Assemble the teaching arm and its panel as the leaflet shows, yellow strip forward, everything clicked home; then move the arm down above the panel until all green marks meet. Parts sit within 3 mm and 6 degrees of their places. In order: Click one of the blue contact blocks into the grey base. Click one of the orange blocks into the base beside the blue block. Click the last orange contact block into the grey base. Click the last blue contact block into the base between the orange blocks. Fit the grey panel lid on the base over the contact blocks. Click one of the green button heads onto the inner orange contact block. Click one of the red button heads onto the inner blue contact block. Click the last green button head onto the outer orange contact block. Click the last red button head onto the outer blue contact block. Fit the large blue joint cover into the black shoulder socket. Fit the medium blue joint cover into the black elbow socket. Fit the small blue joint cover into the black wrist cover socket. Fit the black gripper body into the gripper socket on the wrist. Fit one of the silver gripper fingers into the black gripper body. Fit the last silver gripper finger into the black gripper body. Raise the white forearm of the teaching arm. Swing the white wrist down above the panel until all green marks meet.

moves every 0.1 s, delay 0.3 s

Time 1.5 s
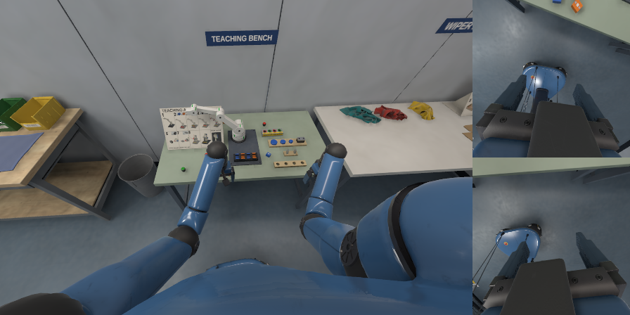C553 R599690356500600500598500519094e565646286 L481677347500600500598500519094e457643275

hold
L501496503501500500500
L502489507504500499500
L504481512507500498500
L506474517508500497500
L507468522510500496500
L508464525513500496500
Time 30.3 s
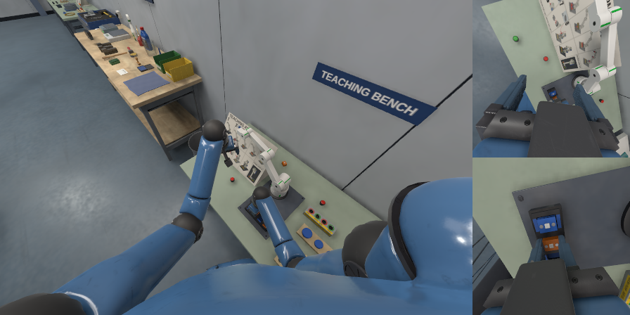C553 R526731329500600500575500566029e549654254 L487649367511594533597483516094e460637284

R500502500500501500510
R500502500500501500509
R500502500500500500500
hold
R501502500
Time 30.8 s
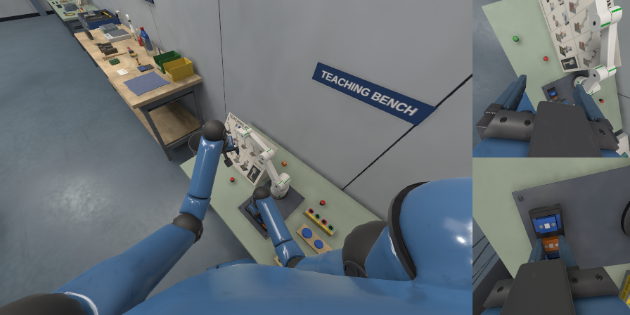C553 R526731329500600500576500565030e549654254 L487649366511594533597483516094e460637284

hold
R500496500
R500487500
R501478501
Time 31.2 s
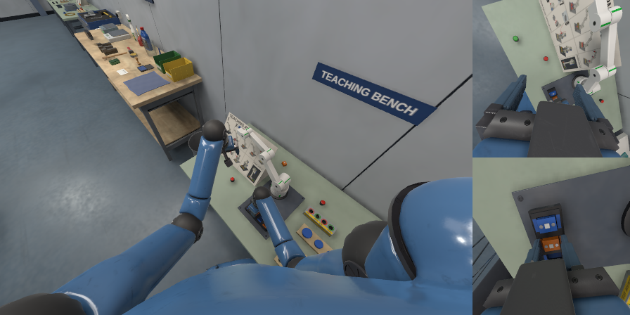C553 R527731329500600500576500565038e549654254 L487649366511594533597483516094e460637284

R503475502501501500500
R507474507501502501500
R513471514501504501500
R518466521502505501504
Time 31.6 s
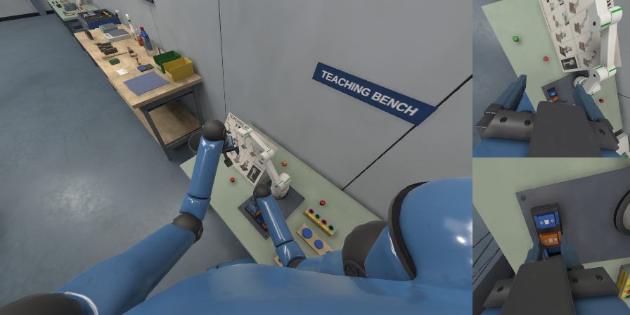C553 R527723329500600501576500565038e549654252 L487649366511594533597483516094e460637283

R522463526502505501500
R525463528502505501500
R527464530503506501500
R527465532503506501500
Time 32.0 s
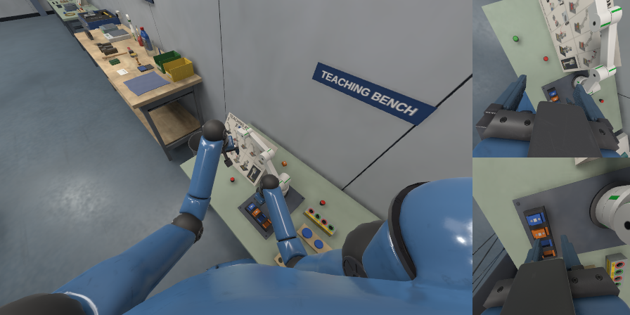C553 R535708337498600503580500560038e549654257 L487649366511594533597483516094e460637283

R527467534502505501500
R526470536502505501500
R526473539503505501500
R525474541503505501500
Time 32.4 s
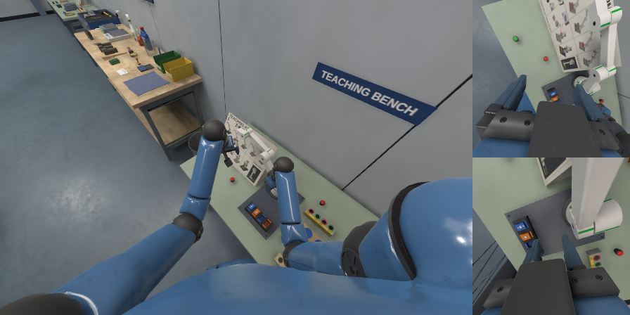C553 R547693352496600508585500553042e549652270 L487649366511594533597483516094e460637283

R524476541503505501500
R524477542503505501500
R525477543503504501500
R524477543504504501500
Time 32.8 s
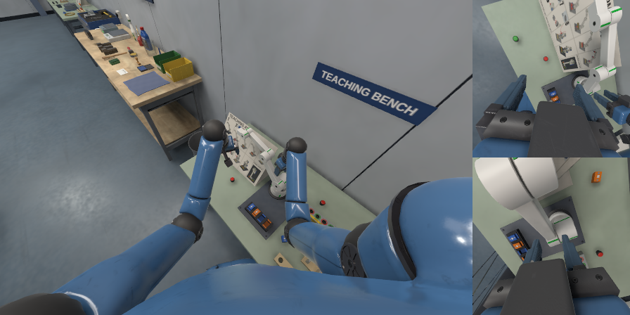C553 R558681370494599512589499546042e553647287 L487649366511594533597483516094e460637283

R524477543504505501500
R524477544504505502500
R524477544504505502500
R523478541503504501500
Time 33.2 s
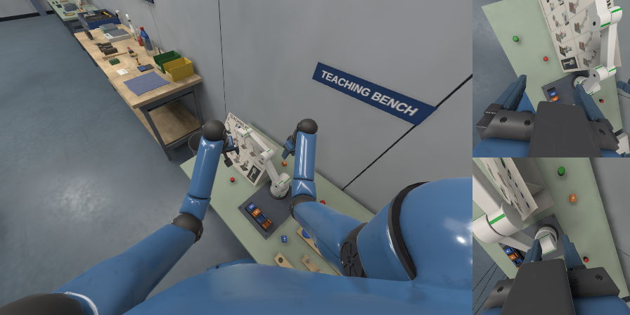C553 R569671389493598517592499539042e559638304 L487649366511594533597483516094e460637283

R521479538503504501500
R517481532503504501500
R513486523503503501500
R508492513
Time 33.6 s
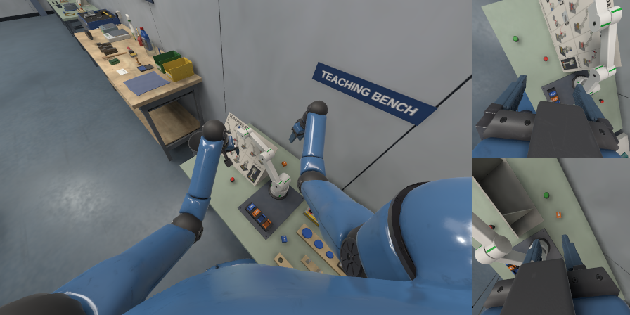C553 R580660410492597522595500532042e565623320 L487649366511594533597483516094e460637283

R503496505
hold
hold
hold
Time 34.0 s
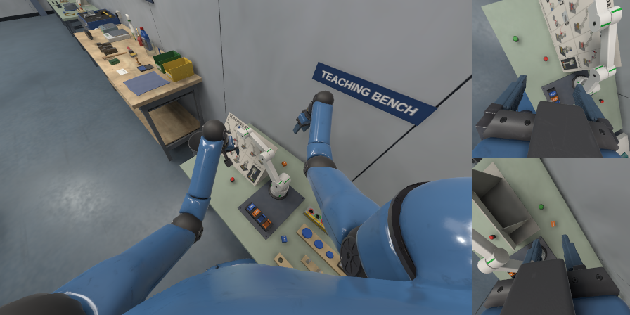C553 R583657415492597524595500531042e568616325 L487649366511594533597483516094e460637283

R499501499 L500501500
R500505499e499506499 L500504500e500504500
R500509500e500511500 L500509499e500510500
R500513500e500515500 L500513499e500515500
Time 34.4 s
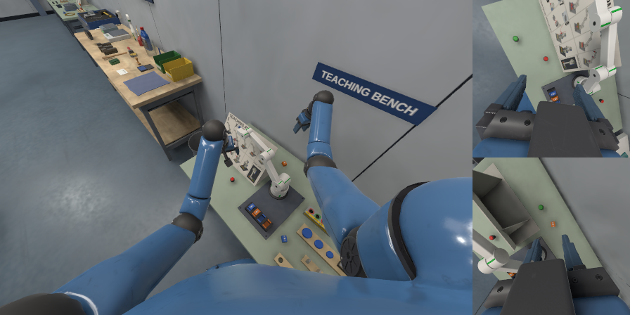C553 R583658415492597524595500531042e568616325 L487649366511594533597483516094e460637283

R500517500e500519500 L500517500e500518500
R500522500e500521499 L500521501e500521500
R500525500e499523499 L500525500e499522498
R500525500e499522499 L500526500e499522498
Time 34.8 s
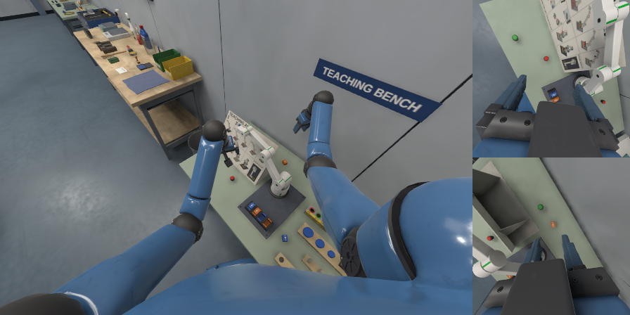C553 R583658415492597525595500531042e568615325 L487649366511594533597483516094e460636283

R500522500e500521499 L500522499e500521499
R500521500e500521499 L500521499e500521499
R500519499e500521499 L500520500e500520500
R500519499e500521499 L500519500e500520500
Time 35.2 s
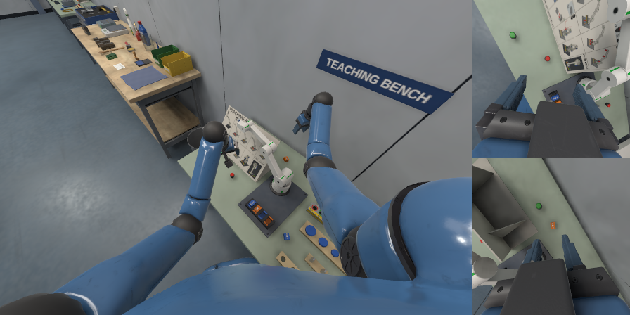C553 R583659415492597525595500531042e568615324 L487650366511594533597483516094e460636283

R500520500e500521500 L500520500e500520500
R500521500e500521500 L500521499e500521499
R500519500e500521500 L500520499e500520500
R500519500e500521500 L500519500e500520500
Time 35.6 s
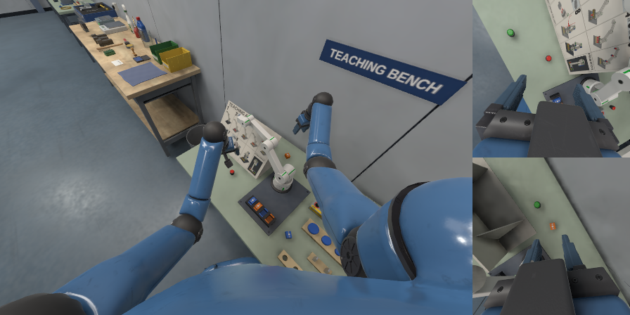C553 R583659415492597525595500531042e568617324 L487650366511594533597483516094e460637283

R500520500e500521500 L500520500e500520500
R500521500e500521499 L500521500e500521500
R500521500e500522499 L500521500e500521500
R500520500e500522500 L500520500e500521500
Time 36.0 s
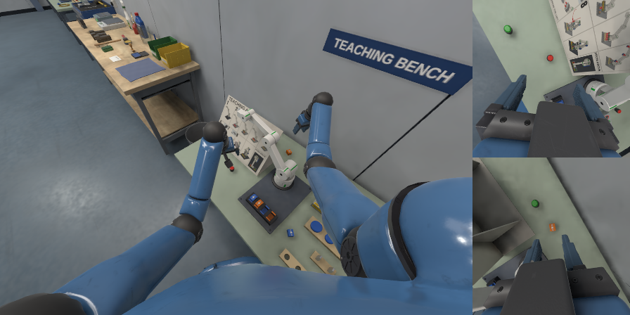C553 R583659415492597525595500531042e568616324 L487650366511594533597483516094e460637283

R500520500e500522499 L500520500e500521500
R500520500e500522499 L500520499e500521500
R500521499e500522499 L499521499e500521500
R500520499e500521499 L499520500e500521500
